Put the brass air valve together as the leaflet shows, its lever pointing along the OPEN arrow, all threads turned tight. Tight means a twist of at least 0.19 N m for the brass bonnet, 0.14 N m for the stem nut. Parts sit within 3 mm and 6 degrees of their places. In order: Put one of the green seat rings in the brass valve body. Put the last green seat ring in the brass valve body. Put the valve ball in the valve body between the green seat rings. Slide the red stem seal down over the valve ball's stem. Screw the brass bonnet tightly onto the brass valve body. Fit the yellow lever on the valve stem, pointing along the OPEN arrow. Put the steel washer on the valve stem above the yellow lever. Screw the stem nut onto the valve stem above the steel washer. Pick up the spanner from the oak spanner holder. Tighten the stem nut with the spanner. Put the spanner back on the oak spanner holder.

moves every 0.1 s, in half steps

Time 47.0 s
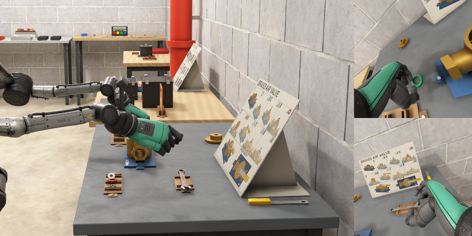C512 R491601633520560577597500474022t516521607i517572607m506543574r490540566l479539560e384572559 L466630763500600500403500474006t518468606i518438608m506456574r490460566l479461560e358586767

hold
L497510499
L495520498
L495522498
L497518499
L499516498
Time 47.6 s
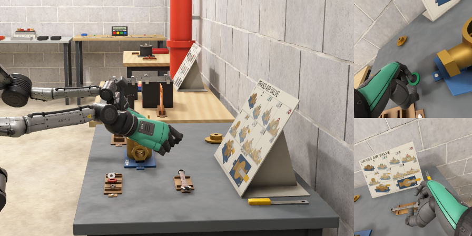C512 R491600633521560577597500474022t516521607i517572607m506543574r490540566l479539560e384572559 L466634763500600500403500474006t518468606i518438608m506456574r490460566l479461560e357587767

L497514497
L485508489500496500500
L473502477500490500500
L466498471500488500500
L462498468500490500500
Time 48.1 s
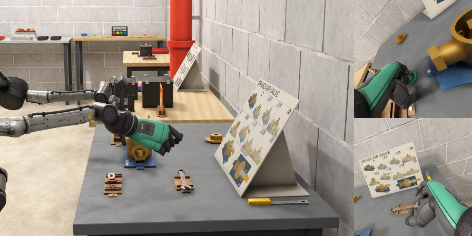C512 R491600633520560577597500474022t516521607i517572607m506543574r490540566l479539560e384572559 L461636759500600500405500469006t518468606i518438608m506456574r490460566l479461560e353590766

L460498467500494500500
L457500466
L451500467500502500500
L448500470500506500500
L445500478500508500500
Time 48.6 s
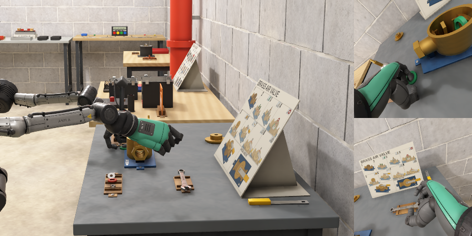C512 R491600633520560577597500474022t516521607i517572607m506543574r490540566l479539560e384572559 L448636750501600500405501468006t518468606i518438608m506456574r490460566l479461560e342592766

L442500488498510501500
L441500495498510501500
L442498497501508502500
L445498498501508502500
L448500501
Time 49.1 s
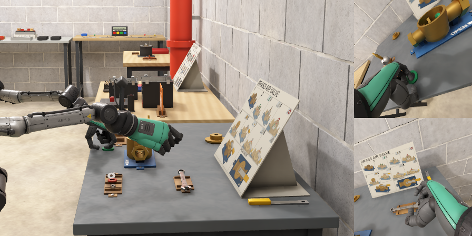C512 R491600633520560577597500474022t516521607i517572607m506543574r490540566l479539560e384572559 L433636749501600501403501475006t518468606i518438608m506456574r490460566l479461560e328588772

L457500501498504501500
L466500502498504501500
L479500502e485482515
L489500500
hold
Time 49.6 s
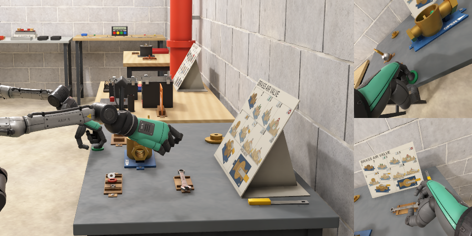C512 R490600633521560577597500474022t516521607i517572607m506543574r490540566l479539560e384572559 L425636749501600500403501478006t518468606i518438608m506456574r490460566l479461560e321584776

hold
hold
L496498500
L491498499
L488498498
L488500498
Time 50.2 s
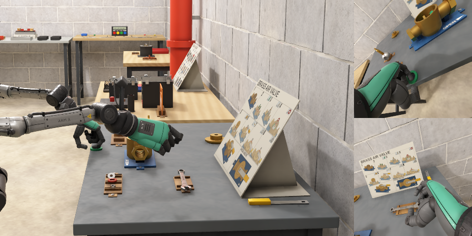C512 R491600633521560577597500474022t516521607i517572607m506543574r490540566l479539560e384572559 L423636749500600500403500478006t518468606i518438608m506456574r490460566l479461560e320583777

L489500500
L489498500
L488498498
L490498498
hold
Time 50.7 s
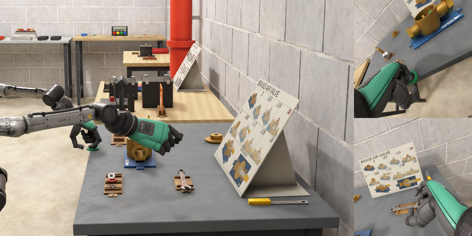C512 R491600633521560577597500474022t516521607i517572607m506543574r490540566l479539560e384572559 L421636749500600500403500478006t518468606i518438608m506456574r490460566l479461560e318582777

L497500499
L498500501
hold
hold
hold
L500492500
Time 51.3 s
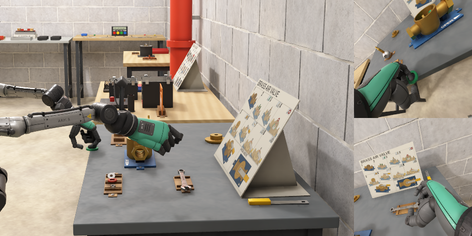C512 R491600633521560577597500474022t516521607i517572607m506543574r490540566l479539560e384572559 L420636749500600500403500478006t518468606i518438608m506456574r490460566l479461560e317581778

L500482500
L499472498
L496466500
L491456499
L484450498
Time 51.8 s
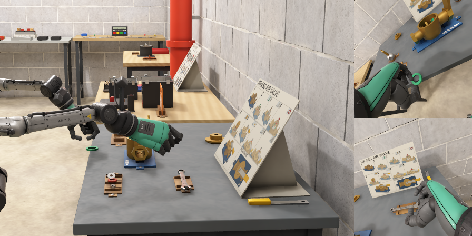C512 R491600633521560577597500474022t516521607i517572607m506543574r490540566l479539560e384572559 L419626748501600500403501478006t518468606i518438608m506456574r490460566l479461560e317578780

L486454497
L489464500
L494480501
hold
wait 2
Lt500501501i499498502
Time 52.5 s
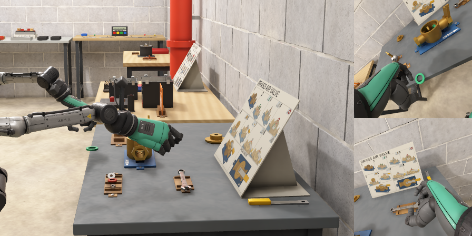C512 R491600633521560577597500474022t516521607i517572607m506543574r490540566l479539560e384572559 L417620748500600500403500478006t518468606i518438608m506456574r490460566l479461560e316575782

Lt500508509i497490511
Lt500521517i496474517
Lt501534515i497466512
Lt499531507i500472503
Lt498522500
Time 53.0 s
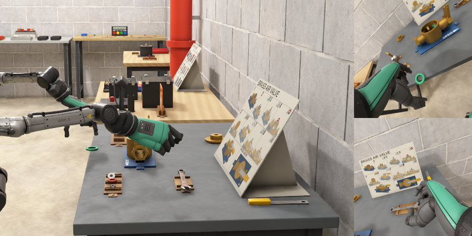C512 R491600633521560577597500474022t516521607i517572607m506543574r490540566l479539560e384572559 L417620748500600500403500478062t518505624i514399625m506456574r490460566l479461560e316575782

Lt497510499i501493499
Lt498505499
hold
hold
L500500500496490495500t500496501i500509502
L500500500493480488500t500490502i500515502
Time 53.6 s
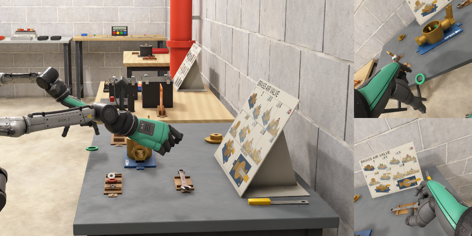C512 R491600633520560577597500474022t516521607i517572607m506543574r490540566l479539560e384572559 L417620748503600498404502473067t515510623i515400625m506456574r490460566l479461560e315575782

L498498501488470483500t500486501i500515501
L496498502485462480500t500488501i500511500
L498500501483456477500t500494499i500510500
L498500501483456475500t500494499i500511500
L497500499483456475500t500491500i500511500
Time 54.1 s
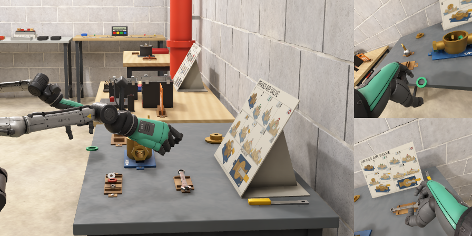C512 R491600633520560577597500474022t516521607i517572607m506543574r490540566l479539560e384572559 L417620749526596488422513439040t515494625i515421626m506456574r490460566l479461560e306583772

L497502499483454477500t500490500i500512500e471540432
L499502498483454477500t500491500i500513500
L499500498483456475500t500491500i500506500
L498502496483456475500t500491500i500505500
L498502496483454477500t500489500e489532420
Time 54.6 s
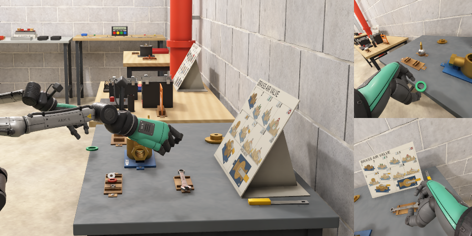C512 R491600633521560577597500474022t516521607i517572607m506543574r490540566l479539560e384572559 L418620748551585490458514410019t515479625i515434626m506456574r490460566l479461560e299593751

L499502498483454477500t500498499i500505499
L499502498483456475500t500493498i501509498m500500499r500500499l500500498
L499502498481456476500t500495500i500500499m500500501r499500500l500500499
L498504496479458476500t500495499i500503499m500501500e508516431
L497506497473460477500t500491498i501507498m500500497r500499498l500499498e507508466
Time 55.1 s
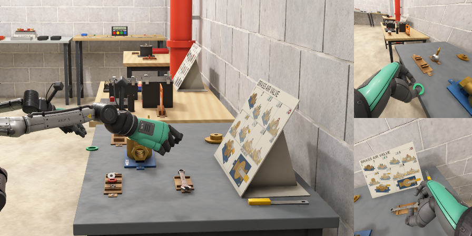C512 R491600633521560577597500474022t516521607i517572607m506543574r490540566l479539560e384572559 L418621748571571500500500400007t516470624i516440624m506457574r490460565l479461559e299599730

L494510501466464477500t499500500i499497501m499500500r500500501l500500501e503502501
L492512501462472477500t500498500i500499500m500500501r500500501l500500501e496496511
L490516502457476477500t500504502i499493502e485494496
L489514500456480478500t500502501
L488514498454482478500e476490460
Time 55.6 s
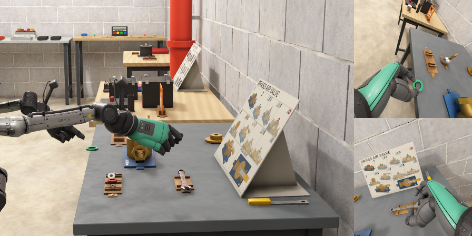C512 R491600633521560577597500474022t516521607i517572607m506543574r490540566l479539560e384572559 L416623748583556497519466408008t515470624i515437625m506457574r490460566l478461559e297598728

L487516499454482478500
L487518501456480478500
L487518501456480478500
L487518499453482477500
L488518498453482477500e478484490
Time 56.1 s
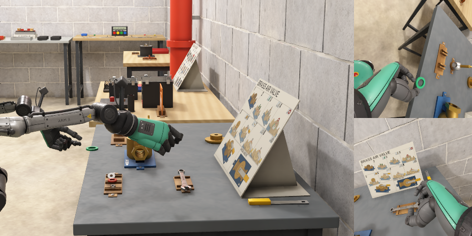C512 R491600633521560577597500474022t516521607i517572607m506543574r490540566l479539560e384572559 L413628748595531493521423439009t515470624i515436626m506457574r490460566l478461559e291594719

L488518498456482478500e482486493
L488518498456482480500e482488494
L493518499456484480500
L497516499461484480500
L500516500466486482500
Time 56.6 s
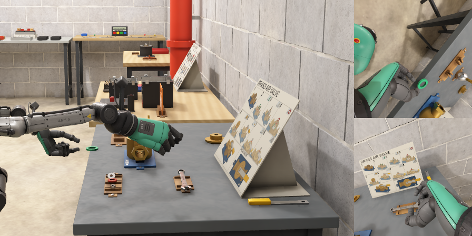C512 R491600633521560577597500474022t516521607i517572607m506543574r490540566l479539560e384572559 L412632748599510501510403477009t515470624i515436626m506457574r490460566l478461559e287592717

L501516497470488485500
L504516498470488487500
L504512498476490489500
L504508498483494492500
L502506499491496495500
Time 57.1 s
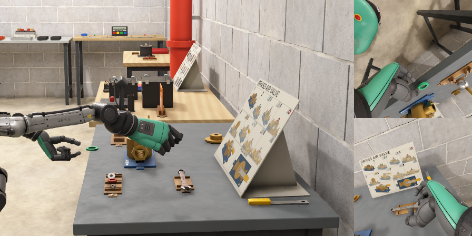C512 R491600633521560577597500474022t516521607i517572607m506543574r490540566l479539560e384572559 L412635748600501508501400498009t515470624i515436626m506457574r490460566l478461559e287592718

L502502499495498498500
hold
L500500500
hold
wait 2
L505500502
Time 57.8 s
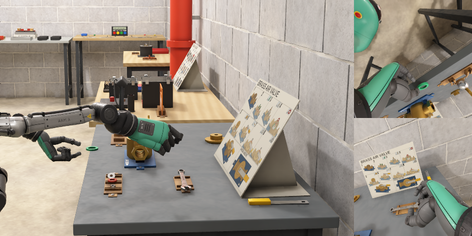C512 R491600633521560577597500474022t516521607i517572607m506543574r490540566l479539560e384572559 L413635748600500509500400500009t515470624i515436626m506457574r490460566l478461559e287592718

L513500505e509506511
L516500506
L516498506
L515500504
L517498504
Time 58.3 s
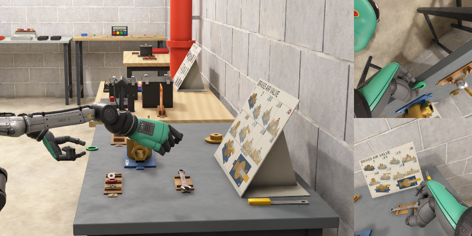C512 R491600633521560577597500474022t516521607i517572607m506543574r490540566l479539560e384572559 L417635749600500509500400500009t515470624i515436626m506457574r490460566l478461559e290594720

L515500504
L513500505
L508500503
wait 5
L501500502
hold
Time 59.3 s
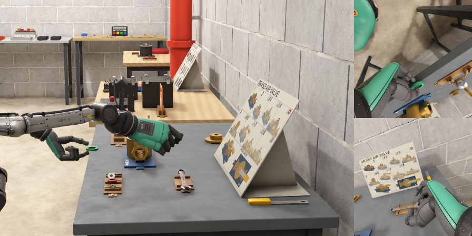C512 R491600633521560577597500474022t516521607i517572607m506543574r490540566l479539560e384572559 L419635750600501509501400500009t515470624i515436626m506457574r490460566l478461559e293596720

hold
hold
L500500500502500499500t500494500i501506500
hold
Lt500494500i501507500
Lt500495500i500506500
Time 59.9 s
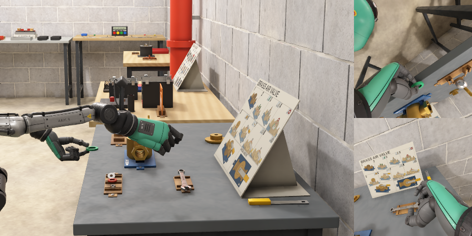C512 R491600633521560577597500474022t516521607i517572607m506543574r490540566l479539560e384572559 L419635750600500509500400499000t515464624i516443626m506457574r490460566l478461559e293596720

Lt500496500i500506500
L500498500t500495500
Lt500495498i501507497
Lt501489496i502513495m500500497r500500497l501500498
L500500500498500501500t502484493i503517492
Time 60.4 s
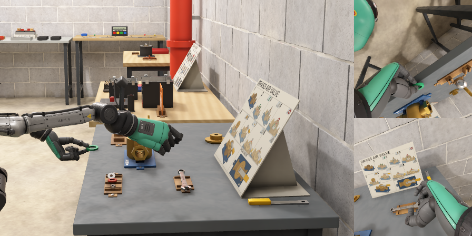C512 R491600633521560577597500474022t516521607i517572607m506543574r490540566l479539560e384572559 L419635750600500509500400500000t515462625i516446626m506457572r490460564l479461558e293596720

Li503515494m500500497r500500497l501500497
L500494500t502483494i503516494m500500497r500500497
L502488499t502484494m500500497l501500498
L502486499i502517493m500500497r500500497l501499498
L500488500
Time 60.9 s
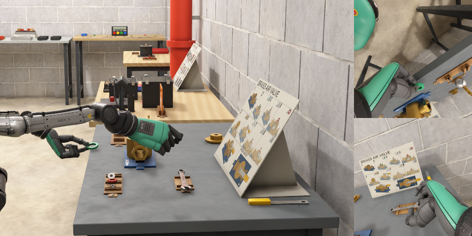C512 R491600633521560577597500474022t516521607i517572607m506543574r490540566l479539560e384572559 L420633750600501509501400500000t514461624i516446626m506456568r490460560l479460555e293596719

L500492500t504485495m500500497r500499497l500500498
hold
L500498500m500500497r500499498l500500498
L500498500
hold
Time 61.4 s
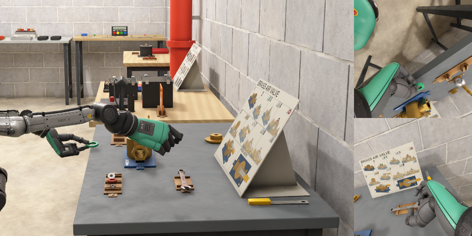C512 R491600633521560577597500474022t516521607i517572607m506543574r490540566l479539560e384572559 L420632750600501509501400500000t515462624i516447626m507456564r490459557l479460552e293596719

Li503516494m500499499r500499499l500499499
hold
hold
L504484498502500499500t503484494m500499499r499499499l500499499
L508468499503502501500
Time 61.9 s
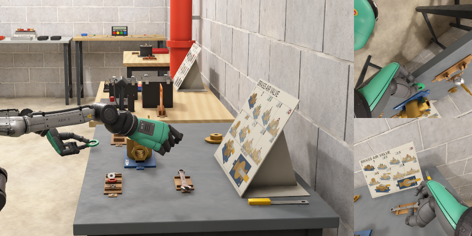C512 R491600633521560577597500474022t516521607i517572607m506543574r490540566l479539560e384572559 L420630749600500509500400499000t515461624i518446626m506455563r490458556l478459551e293596719

L512466497511504504500e509508501
L514470496519506509500e514510498
L515476496527508512500e518510497
L515478496532508513500e520510496
L515480494532510513500
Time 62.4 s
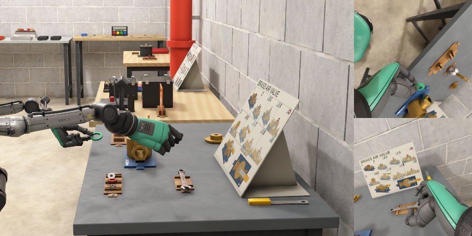C512 R491600633521560577597500474022t516521607i517572607m506543574r490540566l479539560e384572559 L424623748600509503509403478000t515461624i518446626m506455562r490457556l478458551e297598718

L514480496532510514500t504484494
L514480496532510514500
L514480496532508514500
L515480496532508514500e524510509
L515480494532510514500e524510516
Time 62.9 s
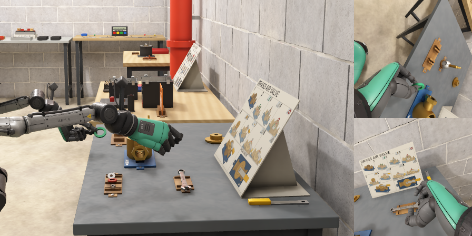C512 R491600633521560577597500474022t516521607i517572607m506543574r490540566l479539560e384572559 L427618747598522499518416449000t515461624i518446626m506455562r490457556l478458551e303601719

L515482494534510514500e524510516
L515480494532510514500t505484494e527512517
L517480493532510514500e529510533
L518480492533510516500e535508550
L522480491529510518500e546508556
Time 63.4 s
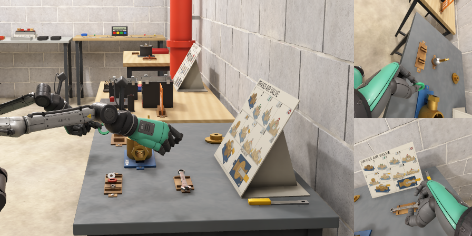C512 R491600633521560577597500474022t516521607i517572607m506543574r490540566l479539560e384572559 L431614745594535498522436426000t517461624i518446626m506455562r490457556l478458551e311604727

L528478488528510520500e558508554
L532478484527512523500e568510536
L535476481525512524500e575508518
L538478477525510524500e580504520
L539476479525510524500e586496528
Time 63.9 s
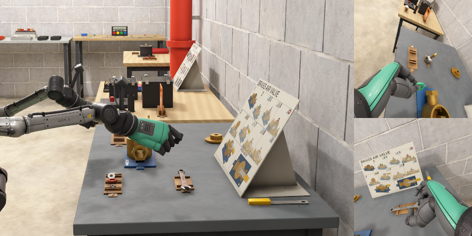C512 R491600633521560577597500474022t516521607i517572607m506543574r490540566l479539560e384572559 L441608739583556501525465410000t517461624i518446626m506455562r490457556l478458551e329606736

L537476480526510526500e584492518
L537476480524510527500e580492503
L539476479524512525500e576488496
L540478476524512525500e574486494
L543480477523510527500
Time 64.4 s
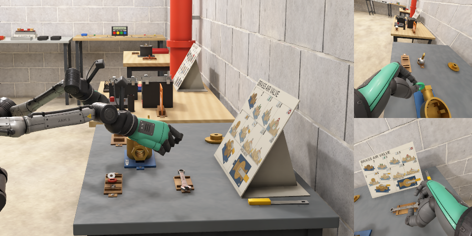C512 R491600633521560577597500474022t516521607i517572607m506543574r490540566l479539560e384572559 L450603734568573508520492402000t517461624i518446626m506455562r490457556l478458551e350603738

L543484477517506530500
L543492479508502534500
L543500479502498536500
L544504481498496536500
L542504482495496535500e565460437
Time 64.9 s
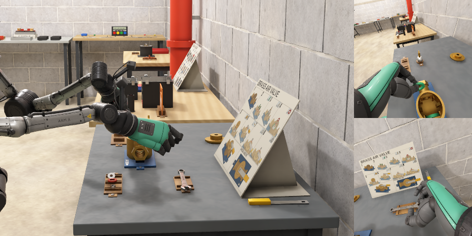C512 R491600633521560577597500474022t516521607i517572607m506543574r490540566l479539560e384572559 L461603728541590512520504402000t517461624i518446626m506455562r490457556l478458551e372595729

L539504483494496533500e553460425
L532506482497496529500e548458434
L525506487499496522500e538464456
L517502493497498514500e526472474
L509500496499500507500
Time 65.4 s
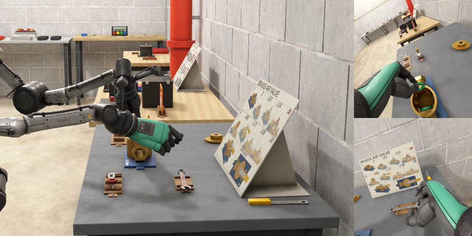C512 R491600633521560577597500474022t516521607i517572607m506543574r490540566l479539560e384572559 L467604724520597509521505402000t517461624i518446626m506455562r490457556l478458551e383585715

R498498501
L500502500500500500500
Lt502485494i501517492
hold
L500498500
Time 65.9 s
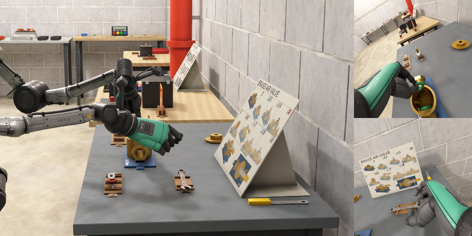C512 R490600633521560577597500474022t516521607i517572607m506543574r490540566l479539560e383572559 L468605724520598510521505402000t518462624i516447625m507455562r490457556l478458551e384584714

hold
hold
L499506494509516501500t501483494e492512521
L498512486516532502500e485522541
L496518491512526502500e487518536
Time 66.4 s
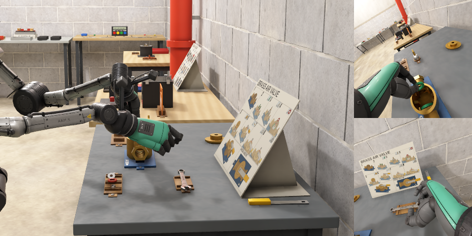C512 R490600633520560577597500474022t516521607i517572607m506543574r490540566l479539560e383572559 L467606722521597514507513401000t517462624i516447625m507455562r490457556l478458551e382586719

L497520497e493508520
L500518500e500500511
L500516500e502500510
L500512500e502500510
L500510504e503498512
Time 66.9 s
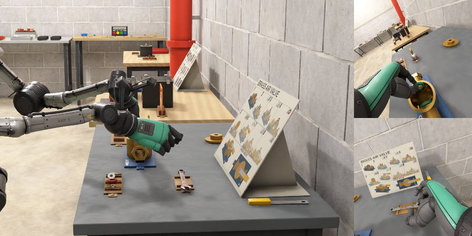C512 R491600633520560577597500474022t516521607i517572607m506543574r490540566l479539560e383572559 L467611722521597514506513401000t517462624i516446626m507455562r490457556l478458551e381587723

L500508504e503498512
L500506504e503498512
L499506503e503498512
L498506501e502498510
L500506500e504496509
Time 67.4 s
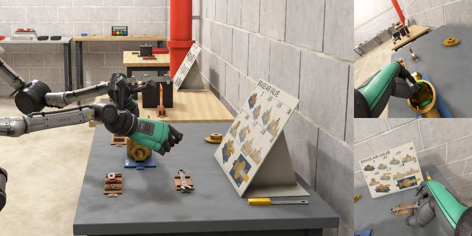C512 R490600633521560577597500474022t516521607i517572607m506543574r490540566l479539560e383572559 L467613723521597514506513401000t517462624i516446626m507455562r490457556l478458551e382586726

L500506500e504496509
Lt500483494i503518493
hold
hold
hold
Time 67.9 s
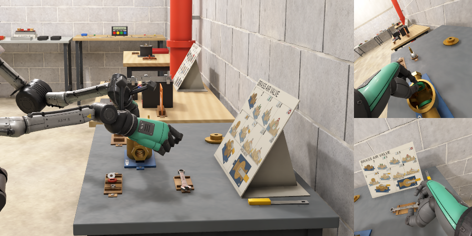C512 R490600633521560577597500474022t516521607i517572607m506543574r490540566l479539560e383572559 L467613723521597514506513401000t517462624i520446626m507455562r490457556l478458551e382586727

R497502503496494500500 Lt500487495i499516493
R492504506493484499500 Lt500496499i499505499e504496509
R487504510490476498500 Lt500501500i501499500
R485506511488470497500 L498496501t501501500
R482508510485468496500 L494478502t501501500i501498500e497504493
